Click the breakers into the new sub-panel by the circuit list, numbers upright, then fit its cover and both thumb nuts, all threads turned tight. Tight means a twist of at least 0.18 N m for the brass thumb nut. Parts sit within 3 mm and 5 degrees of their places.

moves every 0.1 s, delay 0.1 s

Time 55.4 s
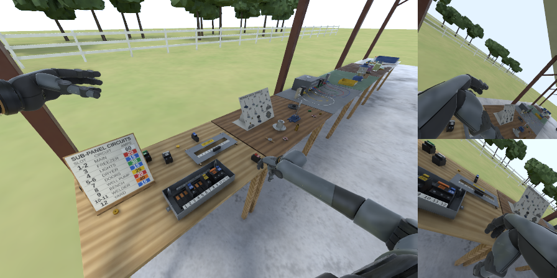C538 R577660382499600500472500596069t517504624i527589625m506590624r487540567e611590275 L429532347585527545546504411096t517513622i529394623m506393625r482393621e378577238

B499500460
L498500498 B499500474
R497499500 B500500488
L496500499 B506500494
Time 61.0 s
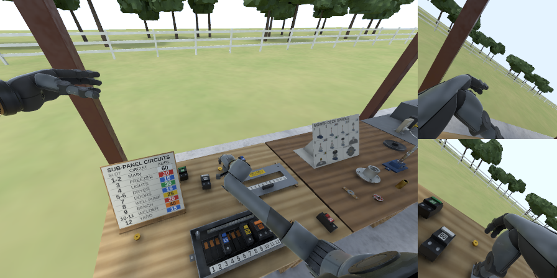C538 R520657386496597524481476595069t517504624i527589625m506590624r487540567e576620276 L428532347585527545546504411096t517513622i529394623m506393625r482393621e378577237

R467507504489501499500
R460511505488500498500
R458514505489500497500
R466512503492500497500
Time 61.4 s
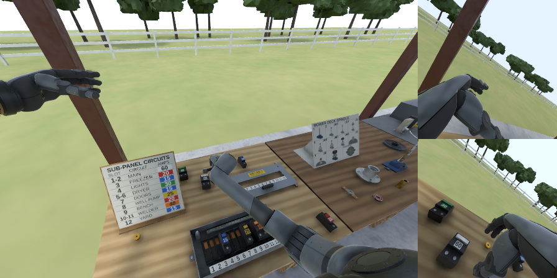C538 R504661387498600507482493598069t517504624i527589625m506590624r487540567e560618289 L428532347585527546546504411096t517513622i529394623m506393625r482393621e378577238

R477508502495500498500
R490504500
R498500500
hold
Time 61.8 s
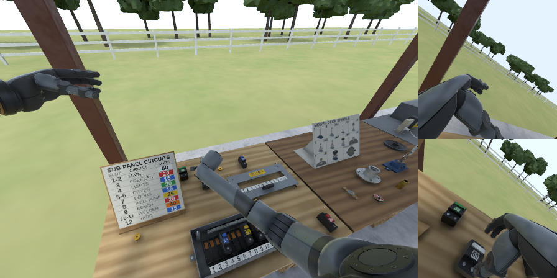C538 R496664388501600500482500598069t517504624i527589625m506590624r487540567e555616292 L428532347585527545546504411096t517513622i529394623m506393625r482393621e379577238

hold
hold
hold
R500505500499500500500t500505500i500496500m500495500
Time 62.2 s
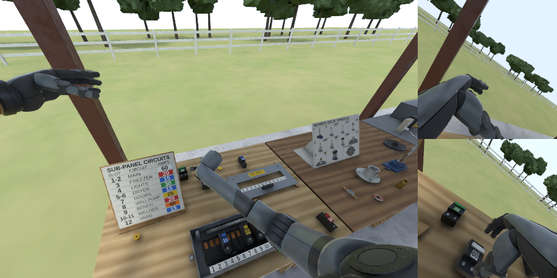C538 R496664388500600500482500598069t517504624i527589625m506590624r487540567e555616292 L428532347585527545546504411096t517513622i529394623m506393625r482393621e378577238

R500510501
R499515502m500495500
R499520502t500504500i500496500m500495500
R499521501t500504500i500496500m500495500
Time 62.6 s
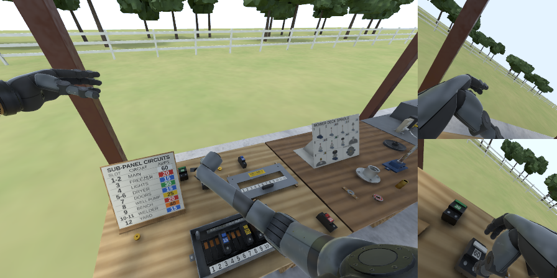C538 R496669389500600499482501598060t517508624i527586625m506584624r487540567e553616292 L428532347585527545546504411096t517513622i529394623m506393625r482393621e378577238

R499518500t500504500i500496500m500495500e499500501
R500513500t500504500i500496500m500495500e500499501
R502509500500501501500t500504500i500495500m500495500
R500506499t500504500i500495500m500495500
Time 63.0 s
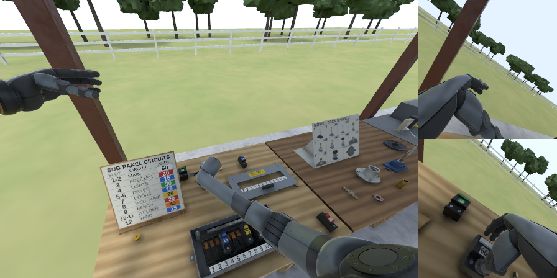C538 R496676389501600499482501598051t517512624i527581625m506579624r487540567e553616293 L428532347585527545546504411096t517513622i529394623m506393625r482393621e378577238

R500504499500500500500t500504500i500495500m500495500
R500501500t500504500i499494500m500495500
Rt500504500i499494500m500501500
Rt500504500i499494500m500502500
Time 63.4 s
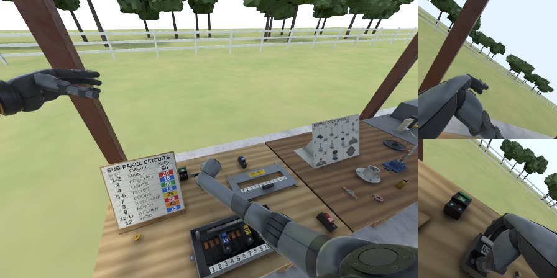C538 R496677389500600499482501598039t517517624i526574625m506573624r487540567e552616292 L428532347585527545546504411096t517513622i529394623m506393625r482393621e378577238

Rt500499500i499494500
Rt501511498i500494498m500493498r500500499
Rt502524495i499489497m500487497r500500497
R500499500t503534490i499485495m500483495
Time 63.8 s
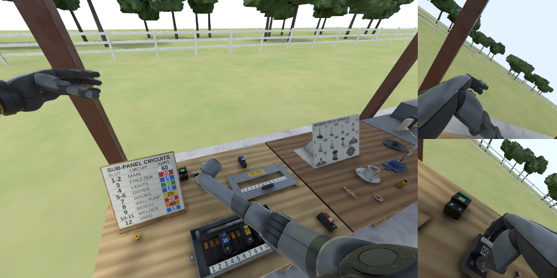C538 R496678389500600499482501598036t517518624i526571625m506572624r487540566e552616292 L428532347585527545546504411096t517513622i529394623m506393625r482393621e378577238

Rm500487496r500500497
Rt503533489i499482495m500485495r500500497
R500498500t504532490r500500497
Rr500500497
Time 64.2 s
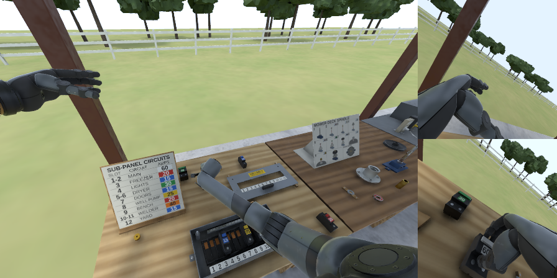C538 R496677389500600499482501598034t516520623i526570625m506571624r487540563e552616292 L428532347585527545546504411096t517513622i529394623m506393625r482393621e378577237

R500497500
R500489500r500501497
R500479499
R500469499
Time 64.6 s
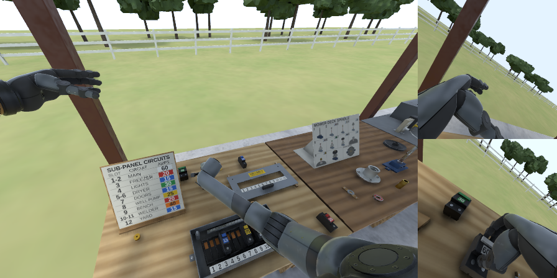C538 R496676389500600499482500598034t516520624i526570625m506571624r487540559e553616292 L428532347585527545546504411096t517513622i529394623m506393625r482393621e378577237

R500462499r500501499
R500459497
R501461492
R502470481500499500500r500501499
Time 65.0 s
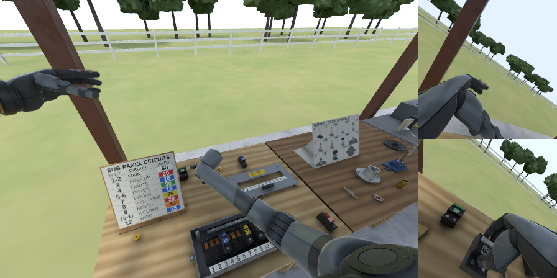C538 R496661388500600500483500598034t516520624i526570625m506571624r487542557e555616293 L428532347585527545546504411096t517513622i529394623m506393625r482393621e378577237

R502482468500498500500
R503492456500497499500e520512475
R504497448500497499500
R504500445499497500500
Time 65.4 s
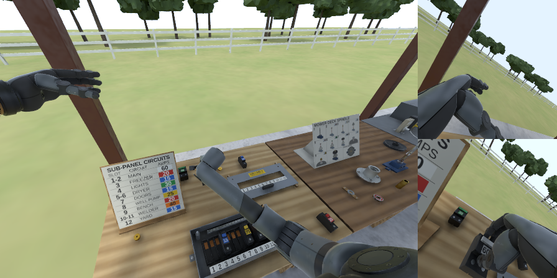C538 R497652373500600500479500598034t516520624i526570625m506571624r486543557e564621282 L428532347585527545546504411096t517513622i529394623m506393625r482393621e378577237

R504500445499497500500
R504500445499496500500
R503501445499496500500
R503501445499497500500e519502464
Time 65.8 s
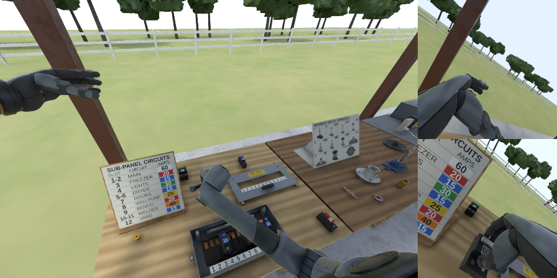C538 R499651349500600500475500597034t516520624i526570625m506571624r486543556e572624265 L428532347585527545546504411096t517513622i529394623m506393625r482393621e378577238

R503502445500498500500e519500464
R504504445500498500500e519498462
R504505445499498500500e517495462
R503506448
